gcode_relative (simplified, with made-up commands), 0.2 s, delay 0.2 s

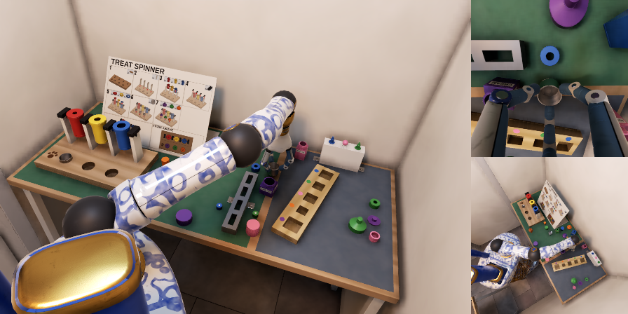R 314 -561 44, 2 -1 -100, 34 -94 1, 36, tips 0 -26 146, 23 13 146, -23 13 146. Base. Camera -436 -75 838, 69 -31 -66, -38 -93 5

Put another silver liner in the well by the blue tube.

G91 G1 X4.0 Y36.9 Z29.1 A0.1 B0.4 C1.9 S21.6
M100 (thumb) 0.0 1.4 -0.7
M100 (index) -1.3 -0.4 -0.1
M100 (middle) 0.9 -0.7 -0.3
